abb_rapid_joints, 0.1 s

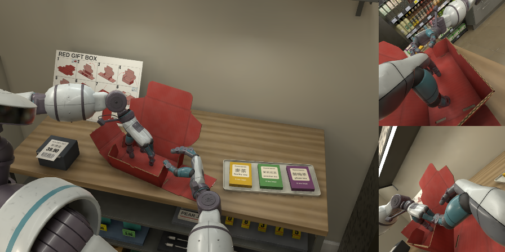R joints 40 39 -25 103 124 -24 -4, 708 -98 86, 5 99 -9, 97 -2 23, 46, tips 28 36 151, 29 91 154, 8 114 154. L joints 98 39 -81 92 101 -60 -47, 719 48 22, 0 0 -100, 1 100 0, 47, tips 21 -13 153, 21 -106 154, 9 -54 91. Torso joints 443. Base. Camera -255 -677 1057, 72 38 -59, 48 -88 2
T_ROB_R: MoveAbsJ [39.9,38.8,-24.6,103.0,123.8,-24.1,-4.2], vmax, fine, tool0;
T_ROB_R: g_MoveTo 46.4;
T_ROB_R: Set_thumb [28.1,35.5,151.3];
T_ROB_R: Set_index [29.5,90.5,154.4];
T_ROB_R: Set_middle [7.6,114.0,154.4];
T_ROB_L: MoveAbsJ [97.9,39.4,-81.0,92.0,101.2,-59.8,-46.6], vmax, fine, tool0;
T_ROB_L: g_MoveTo 46.7;
T_ROB_L: Set_thumb [21.4,-13.1,153.0];
T_ROB_L: Set_index [20.9,-106.0,153.7];
T_ROB_L: Set_middle [8.8,-54.3,90.8];
Set_torso [442.9];
Set_base [0.0,0.0,0.0];

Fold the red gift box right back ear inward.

T_ROB_R: MoveAbsJ [42.2,41.8,-28.3,103.4,123.4,-22.1,2.5], vmax, fine, tool0;
T_ROB_R: g_MoveTo 85.4;
T_ROB_R: Set_thumb [21.4,3.4,152.8];
T_ROB_R: Set_index [29.5,116.1,153.4];
T_ROB_R: Set_middle [5.5,125.5,152.4];
T_ROB_L: MoveAbsJ [97.5,39.0,-81.5,91.4,101.0,-59.9,-47.1], vmax, fine, tool0;
T_ROB_L: g_MoveTo 50.9;
T_ROB_L: Set_thumb [21.4,-9.4,153.2];
T_ROB_L: Set_index [21.8,-106.6,154.2];
T_ROB_L: Set_middle [8.8,-54.3,90.3];
Set_torso [442.1];
Set_base [0.0,0.1,0.0];
